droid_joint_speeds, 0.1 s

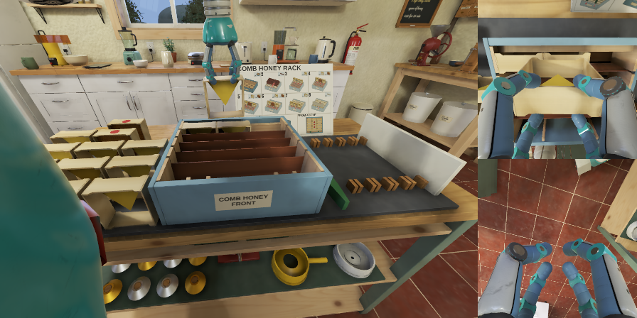R joints 53 100 -69 129 87 -68 21, 316 -424 213, 2 -2 -100, 92 38 1, 22, tips 0 -18 123, 18 0 123, 0 18 123, -18 0 123. L joints 49 76 -40 92 -97 93 30, 473 470 270, 7 3 -100, 99 10 7, 54, tips 0 33 123, 34 0 123, 0 -34 123, -35 0 123. Torso joints 527. Base. Head 46 34. Camera 138 64 359, 58 59 -56, 72 -70 0

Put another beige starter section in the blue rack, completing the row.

[0.00, 0.00, 0.00, 0.00, 0.00, 0.00, 0.00, 0.83, 0.000, 0.000, 0.000, 0.000, 0.000, 0.000, 0.000, 0.000, 0.000, 0.000, 0.000, 0.000, 0.50, -0.65, -0.24, -0.50, -0.36, 0.08, 0.12, 0.69, 0.000, 0.000, 0.000, 0.000, 0.000, 0.000, 0.000, 0.000, 0.000, 0.000, 0.000, 0.000, 0.000, 0.000, 0.000, 0.00, 0.00, 0.00]
